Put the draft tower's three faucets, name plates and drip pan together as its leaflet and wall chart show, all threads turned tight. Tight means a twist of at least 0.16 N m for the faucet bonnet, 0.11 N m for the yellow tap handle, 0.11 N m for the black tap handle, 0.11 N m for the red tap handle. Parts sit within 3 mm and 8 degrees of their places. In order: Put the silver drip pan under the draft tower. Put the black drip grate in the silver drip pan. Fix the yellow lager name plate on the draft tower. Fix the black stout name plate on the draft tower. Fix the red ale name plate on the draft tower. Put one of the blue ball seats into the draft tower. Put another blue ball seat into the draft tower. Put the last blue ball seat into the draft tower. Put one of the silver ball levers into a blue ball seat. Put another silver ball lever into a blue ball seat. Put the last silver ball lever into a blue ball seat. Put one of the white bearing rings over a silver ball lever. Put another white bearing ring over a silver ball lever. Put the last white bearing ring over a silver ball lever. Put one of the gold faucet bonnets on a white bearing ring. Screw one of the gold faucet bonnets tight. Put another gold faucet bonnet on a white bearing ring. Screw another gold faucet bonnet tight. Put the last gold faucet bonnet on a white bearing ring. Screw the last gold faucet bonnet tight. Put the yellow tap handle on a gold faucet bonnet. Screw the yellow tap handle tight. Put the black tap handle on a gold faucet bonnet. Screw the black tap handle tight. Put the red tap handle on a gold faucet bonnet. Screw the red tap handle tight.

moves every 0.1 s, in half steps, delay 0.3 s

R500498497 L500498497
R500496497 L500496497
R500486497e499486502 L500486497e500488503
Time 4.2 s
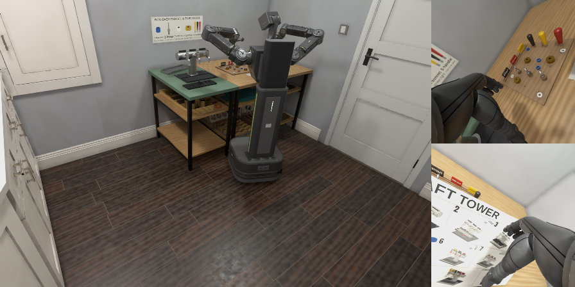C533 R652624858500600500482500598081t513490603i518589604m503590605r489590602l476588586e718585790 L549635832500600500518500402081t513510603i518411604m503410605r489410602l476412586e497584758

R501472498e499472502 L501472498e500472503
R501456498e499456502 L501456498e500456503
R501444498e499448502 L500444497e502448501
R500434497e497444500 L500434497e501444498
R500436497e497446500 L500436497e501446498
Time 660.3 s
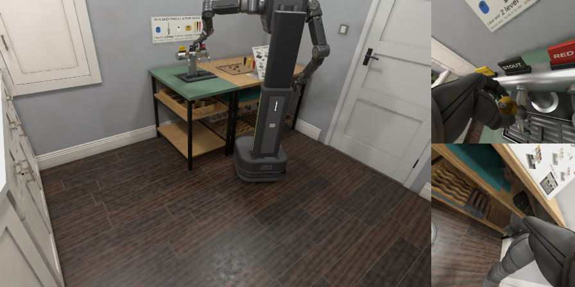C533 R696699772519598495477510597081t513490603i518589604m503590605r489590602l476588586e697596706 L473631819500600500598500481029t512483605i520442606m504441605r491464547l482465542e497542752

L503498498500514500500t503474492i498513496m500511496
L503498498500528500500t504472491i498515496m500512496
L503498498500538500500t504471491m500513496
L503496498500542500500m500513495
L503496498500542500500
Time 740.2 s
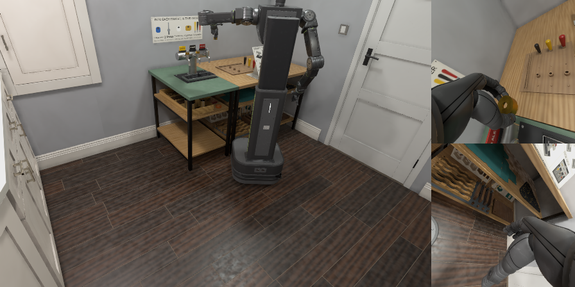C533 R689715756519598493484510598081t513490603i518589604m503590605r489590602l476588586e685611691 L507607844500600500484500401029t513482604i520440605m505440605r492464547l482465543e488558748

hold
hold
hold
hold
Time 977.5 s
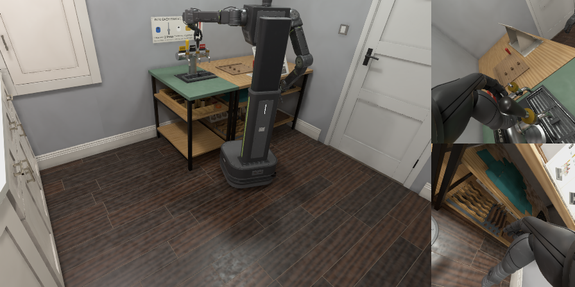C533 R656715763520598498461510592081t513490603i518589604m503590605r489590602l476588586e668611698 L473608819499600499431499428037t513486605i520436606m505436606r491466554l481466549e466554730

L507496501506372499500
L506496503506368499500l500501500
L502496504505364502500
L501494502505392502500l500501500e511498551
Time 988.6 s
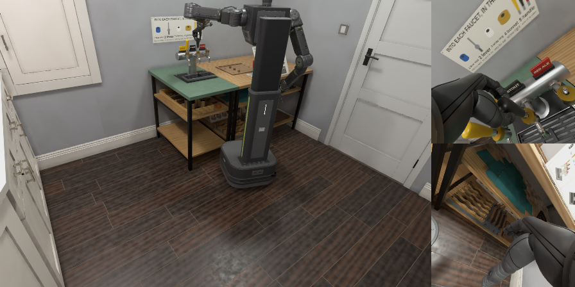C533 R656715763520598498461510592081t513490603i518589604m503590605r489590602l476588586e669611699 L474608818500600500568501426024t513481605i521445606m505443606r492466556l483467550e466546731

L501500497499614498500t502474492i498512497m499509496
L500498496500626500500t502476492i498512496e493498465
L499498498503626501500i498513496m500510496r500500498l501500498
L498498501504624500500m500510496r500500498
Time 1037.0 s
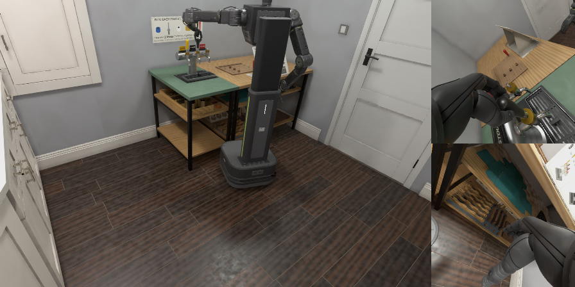C533 R656715763520598498461510592081t513490603i518589604m503590605r490590602l476588586e669611699 L474610819500600500420500439021t513477604i520444605m505443605r492466548l482466544e468554735

hold
Lr500499500
Lt500487496i499507498m500507497
Lt500499500i500501500m500501500r500501500
Lt500501500i500499500m500499500r500501500
Lt500501500i500498500m500498500
Lt500501500i500498500m500498500
Lt500502500i500497500m500497500
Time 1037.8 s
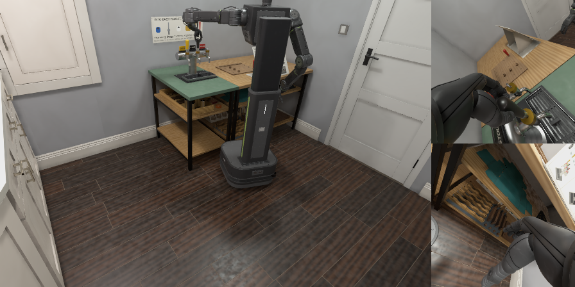C533 R656715763520598498461510592081t513490603i518589604m503590605r489590602l476588586e669611699 L474609819500600500421500439023t513479605i521444606m505442606r491465547l482465543e468554735

Lt500506500i500494500m500494500r500500502l500501501
Lm500496500r500501503l501503503
Li499496500r500501506l500501503
Li499499500l500501503
hold
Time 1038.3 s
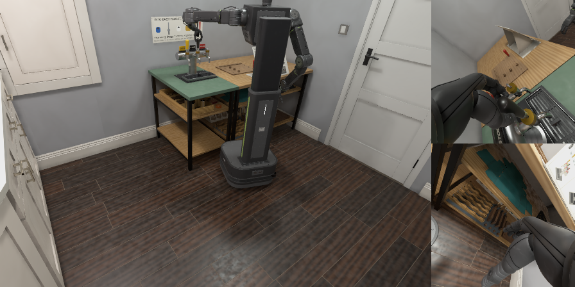C533 R656715763520598498461510592081t513490603i518589604m503590605r489590602l476588586e669611699 L474609819500600501420501439033t513483605i521438606m505437606r492466548l482465544e468554735

Lr500500502
L502498499498478501500l500500501e494488485
L499498498498434501500l501500501
L499498498499396503500r500499501l501500501
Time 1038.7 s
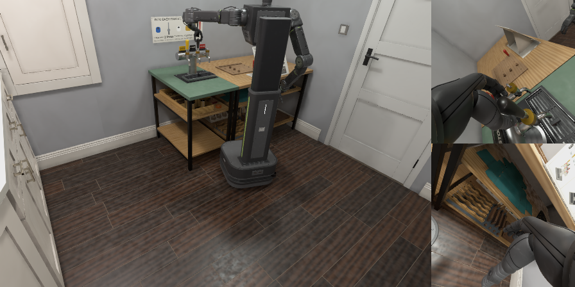C533 R656715763520598498461510592081t513490603i518589604m503590605r489590602l476588586e669611699 L474609819500600501420501439037t513486605i520436606m505436606r492467554l482467547e468554735

L500498496501380502500l500500501
L505496497504380500500l500500502
L506496499504380498500e495474478
L507496501504380498500
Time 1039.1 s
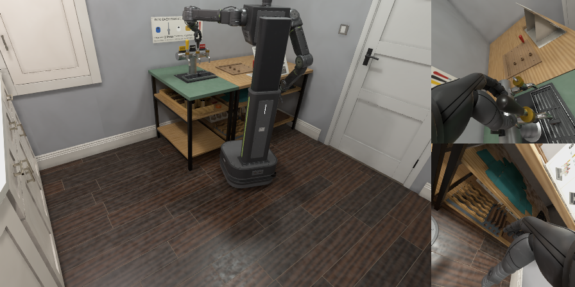C533 R656715763520598498461510592081t513490603i518589604m503590605r489590602l476588586e669611699 L473610818498600498450498414037t513486605i520436606m505436606r492466555l482467548e466551730

L505494502504374500500
L504494503505368502500e513488545
L502494504505392504500
L499494503505434504500
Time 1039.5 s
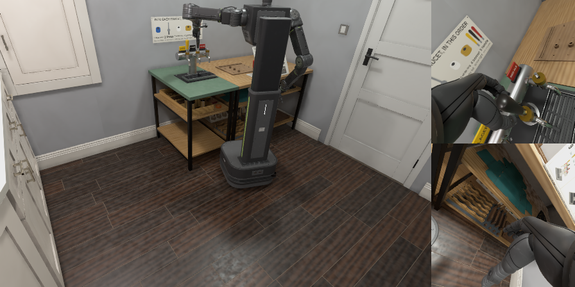C533 R656715763520598498461510592081t513490603i518589604m503590605r489590602l476588586e669611699 L474610818501600498518498402037t513486605i520436606m505436606r492466555l482467550e464547724

hold
hold
hold
hold
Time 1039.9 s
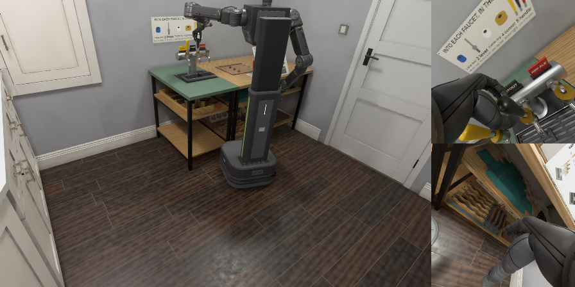C533 R657715763520598498461510592081t513490603i518589604m503590605r489590602l476588586e669611699 L474609819500600501567500426037t513486605i520436606m505436606r492466555l482467550e466546731

hold
hold
L504500498
hold
hold
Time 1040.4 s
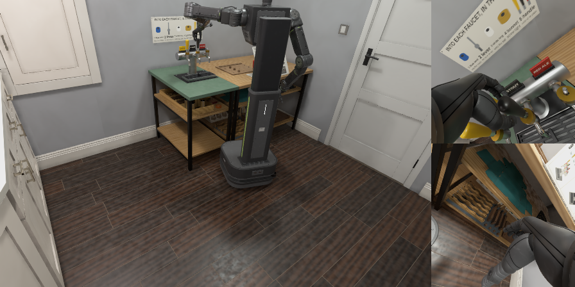C533 R656715763520598498461510592081t513490603i518589604m503590605r489590602l476588586e669611699 L474609819500600501568501427037t513486605i520436606m505436606r492466555l482467550e466546731

hold
L504498500t500496500i500505500m501505500
L505498502t500495500i500506500m501506500
L505498502t500495500i500506500m500506500
Lt500495500i500506500m500506500
Lt500495500i500506500m500506500
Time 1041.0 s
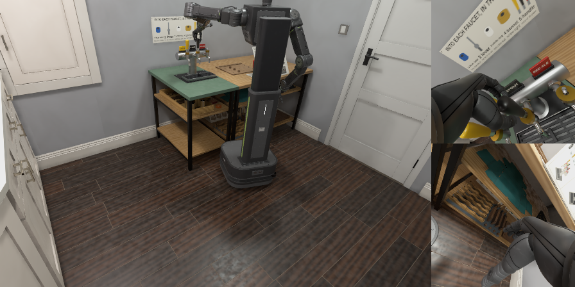C533 R656715763520598498461510592081t513490603i518589604m503590605r489590602l476588586e669611699 L474609819500600501568501427035t513485605i520437606m505437606r492466555l482467550e466546731

L502498499500508500500t499500500i500507500m500502500
L501498497500546500500t500491498i500504499m500504498
L503500496497590499500t501482495i499507497m500508496r500500497l500500498
L501500493500616500500t502474492i498509496m499511495l501500498
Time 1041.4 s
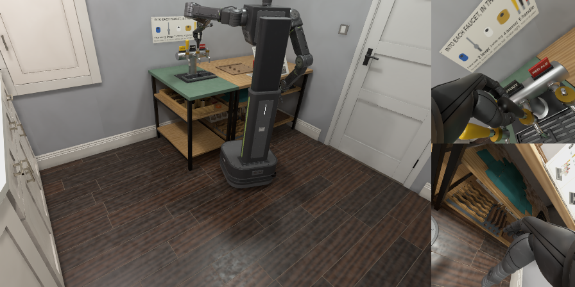C533 R656715763520598498461510592081t513490603i518589604m503590605r489590602l476588586e669611699 L474609819500600501568501427024t513481605i520445606m505444606r492466555l482467550e467546732

L499498494502622499500t502476492i498510496
L497498495503620501500i498512496m499512495r500500498l501499498
L496498497503618501500r500500498
L498498501502622499500r500500498l500500498
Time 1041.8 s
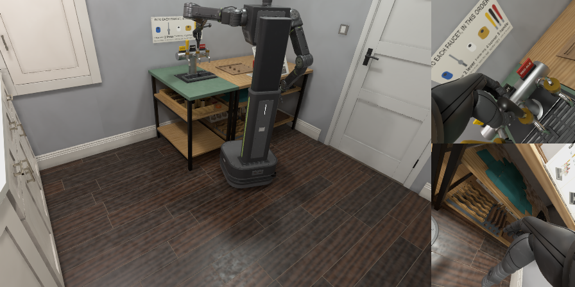C533 R657715763520598498461510592081t513490603i518589604m503590605r489590602l476588586e669611699 L475610819500600498534498406022t513479604i520446605m505445605r492466553l482467548e465546726

L501498502503628496500
L503496501504624495500t500477493r500500498l500500498e523524572
L504496500504586495500
L504496500503546496500
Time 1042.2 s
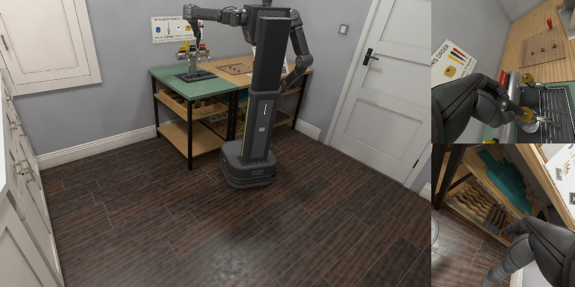C533 R657715763520598498461510592081t513490603i518589604m503590605r489590602l476588586e669611699 L474610818498600498466497406021t514479604i520445605m504445605r492466551l483466546e465549726

Lt499477492r500499498l500499499
hold
hold
Lt500479493i499511497m501511496l500499499
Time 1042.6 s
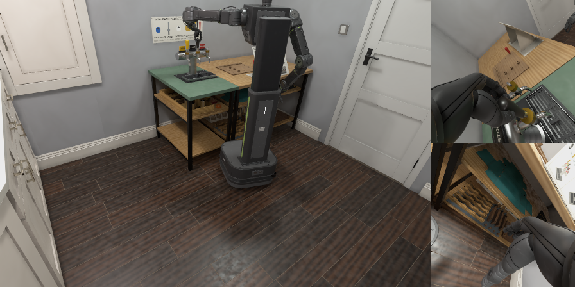C533 R656715763520598498461510592081t513490603i518589604m503590605r490590602l476588586e669611699 L474610819500600500422500438021t514479605i520446605m504445605r492466549l482466544e468552735

Lt500490498i499505499m501505499
Lt500501500i499500500m499500500l500500501
Lt500501500i499499500m499499500l500501501
Lt500501500i500498500
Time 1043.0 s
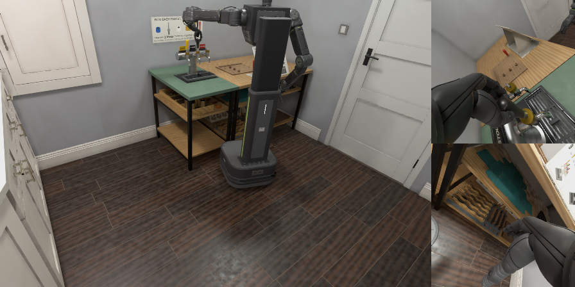C533 R656715763520598498461510592081t513490603i518589604m503590605r489590602l476588586e669611698 L474610818500600500420500439021t513479605i520446605m504445606r492465548l482465543e468552736

Lt500501500i500498500m500498500
Lt500503499i500496499m500496499
Lt500506500i500493500m501493499r500500501l501501502
Lt500504500r500501505l501501503
Lm501497500r500501504
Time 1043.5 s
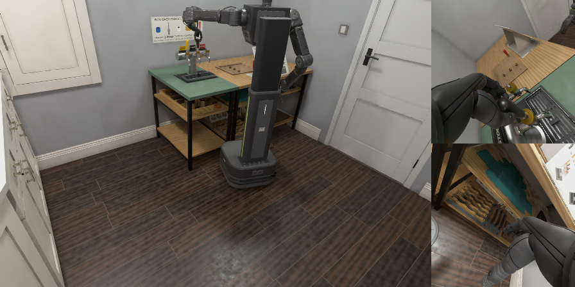C533 R656715763520598498461510592081t513490603i518589604m503590605r490590602l476588586e669611699 L474609819500600500420500439026t513481605i520443606m504442606r492465548l482466544e468552736

L504498498500498500500
L502498499501466502500r500500502l500500501
L499500498499422503500l500500501
L501498497501390502500l500500501
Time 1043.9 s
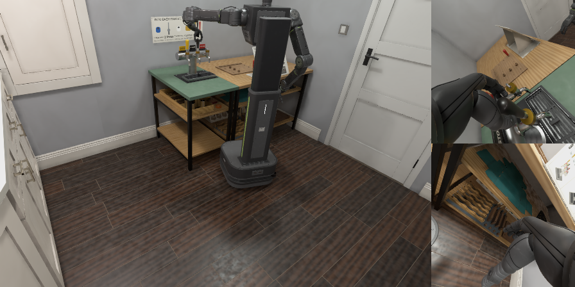C533 R656715763520598498461510592081t513490603i518589604m503590605r489590602l476588586e669611699 L474610819500600500420500439037t513486605i520436606m505436605r492466551l482467547e468552736

L503496496502378499500r500500502l500500501e485464442
L505496497504380498500l500500501
L506496499504382498500l500500501e496480484
L507496501504382500500r500500501l500500501
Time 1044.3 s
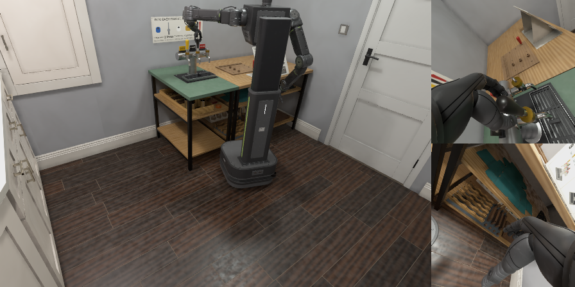C533 R656715763520598498461510592081t513490603i518589604m503590605r489590602l476588586e669611699 L473610818498600498446498416037t513486605i520436606m505436605r492466553l482467548e466550729

L504496503505374502500l500500501
L502494504505372502500
L501494502504402503500
L501496502502444504500
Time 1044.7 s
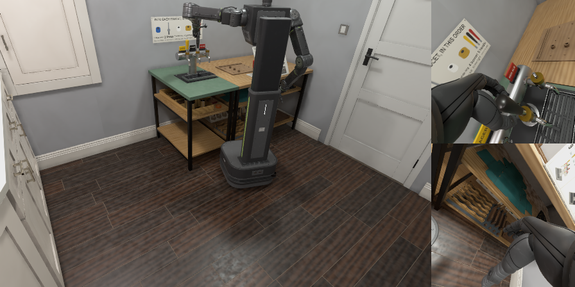C533 R657715763520598498461510592081t513490603i518589604m503590605r489590602l476588586e669611698 L474610818500600498513498401037t513486605i520436606m505436605r492466555l482467549e464546724

hold
hold
hold
hold
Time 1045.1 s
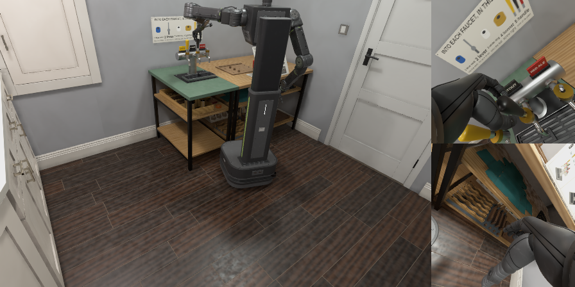C533 R657715763520598498461510592081t513490603i518589604m503590605r489590602l476588586e669611699 L474610819501600500566500425037t513486605i520436606m505436605r492466555l482467550e466546731

L502498499500500500500t500495500i500506500m500505500
L503498501
Lt500495500i500506500m500505500
Lt499495500i500506500m500505500
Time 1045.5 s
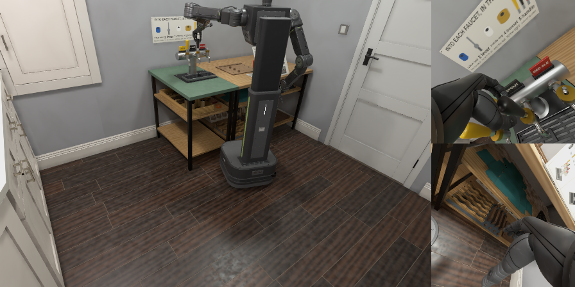C533 R656715763520598498461510592081t513490603i518589604m503590605r490590602l476588586e669611699 L474610819500600500568500427037t513486605i520436606m505436605r492466555l482467550e466546731

Li500506500m500505500
L504498498500508500500t499500500i500502500m500505500
L504500498500546500500t500494499i500504499m500502499
L504500495500590500500t501485496i499507498m500504498r500500498l501500499
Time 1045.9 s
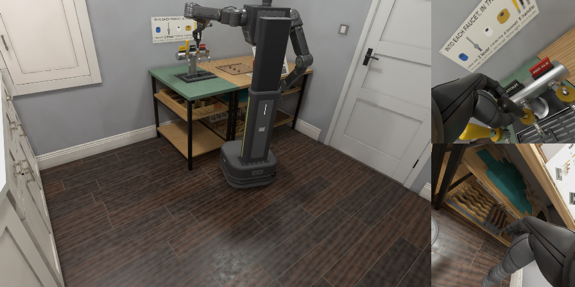C533 R656715763520598498461510592081t513490603i518589604m503590605r489590602l476588586e669611699 L474610819500600500568500427026t513481605i520443606m505442605r492466555l482467550e466546732

L501500493500618500500t502477492i499511496m500508496l501500498
L501498493500626500500t502476492i498512496m500509496r500500497
L498498496502624499500t502478493m500510496l500500498
L497498499504620498500r500500498l500500498
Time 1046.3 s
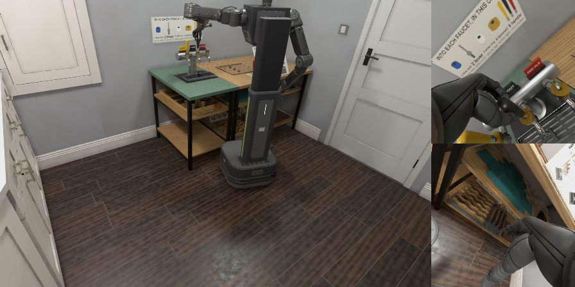C533 R657715763520598498461510592081t513490603i518589604m503590605r489590602l476588586e669611699 L474610819500600499542499409022t513480604i520445606m505444605r492466554l482467549e465547726

L498498501504622498500r500500498e507518530
L501498502504630498500m500509497r500500498l500500498
L504496503505620497500
L505496502504582495500t501478493r499500498l500499498
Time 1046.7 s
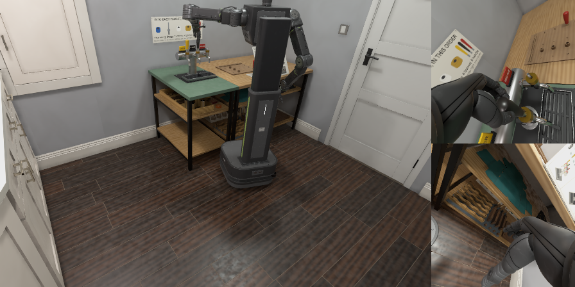C533 R657715763520598498461510592081t513490603i518589604m503590605r489590602l476588586e669611699 L474610818499600498473498404021t514479604i520445606m505445605r492466552l482467547e465549726

hold
L504496498502514499500
L505496497500504500500r500499499l500499499
hold
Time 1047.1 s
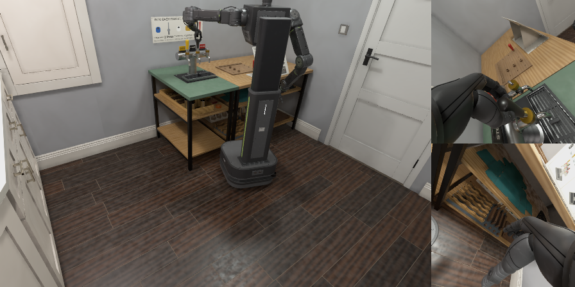C533 R656715763520598498461510592081t513490603i518589604m503590605r489590602l476588586e669611699 L474610819500600500423500437021t514479604i520445606m505444605r492466549l482466544e468553735

hold
L502498499
Lt500478493r500499499
Lt500486497i499507498m500506498
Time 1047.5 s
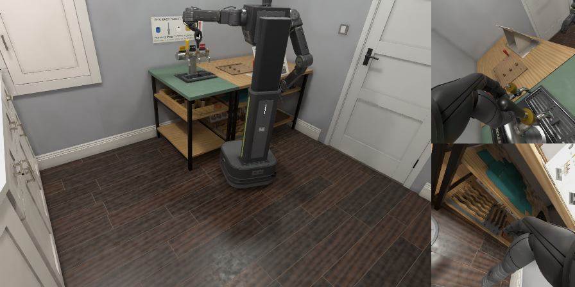C533 R656715763520598498461510592081t513490603i518589604m503590605r489590602l476588586e669611698 L474610818500600500420500439021t514479604i520445606m505444605r492466548l482465543e468553735

Lt500498500i500501500m500501500r500501500
Lt500501500i500499500m500499500r500501501
Lt500501500i500498500m500498500
Lt500501500i500498500m500498500
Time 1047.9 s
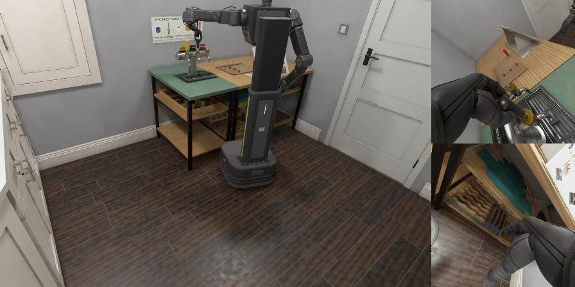C533 R656715763520598498461510592081t513490603i518589604m503590605r489590602l476588586e669611699 L474610818500600500421500439023t513480605i520445606m505444605r492465547l482465543e468553735

Lt500502500i500498500m500498500
Lt500506500i500493500m500494500r500500502l500500501
Lt500505500r500501502l501502503
Lt500503500r500500505l500502504
Ll500501502
Lr500501503l500500501
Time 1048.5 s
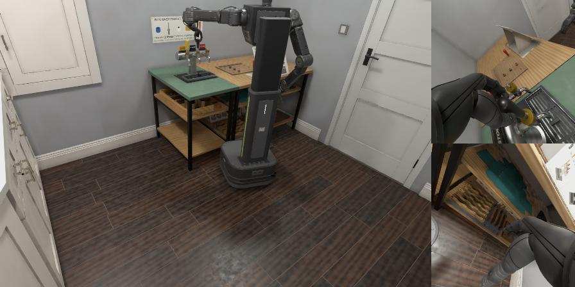C533 R656715763520598498461510592081t513490603i518589604m503590605r489590602l476588586e669611699 L474610819500600500421500439030t513483605i520440606m505440606r492466549l482465543e468553735

Lr500500502l500500501
L502498499500482500500r500500502
L499498498499440503500l500500501
L499498498499400503500l500500501e477472435
